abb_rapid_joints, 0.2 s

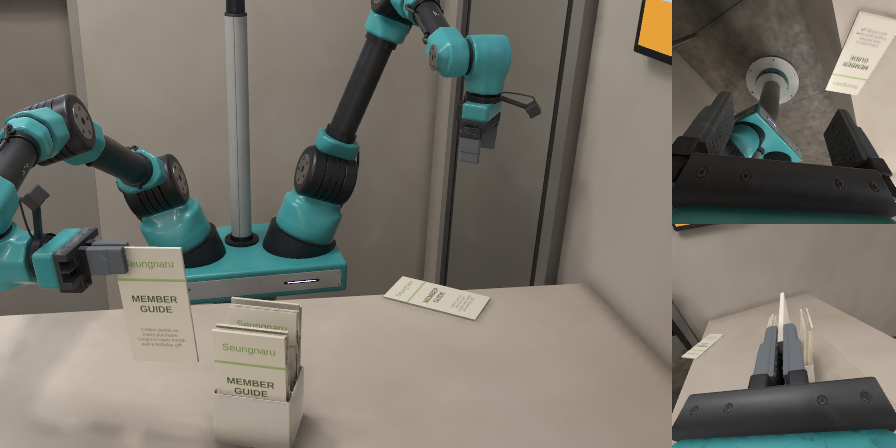R joints 11 46 48 78 77 80, 812 -269 263, 40 91 11, 92 -40 0, 4. L joints 2 -1 108 -21 75 53, 420 433 259, -2 1 -100, 75 -66 -2, 94. Camera 1820 -218 733, -89 23 -39, 24 97 2
T_ROB_R: MoveAbsJ [11.4,46.4,48.0,78.4,76.8,80.2], vmax, fine, tool0;
T_ROB_R: g_MoveTo 4.3;
T_ROB_L: MoveAbsJ [2.1,-1.1,107.9,-21.3,74.5,52.6], vmax, fine, tool0;
T_ROB_L: g_MoveTo 94.0;

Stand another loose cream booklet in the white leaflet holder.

T_ROB_R: MoveAbsJ [11.1,49.0,43.2,78.9,76.8,84.7], vmax, fine, tool0;
T_ROB_R: g_MoveTo 0.0;
T_ROB_L: MoveAbsJ [2.2,-1.1,107.9,-21.2,74.5,52.6], vmax, fine, tool0;
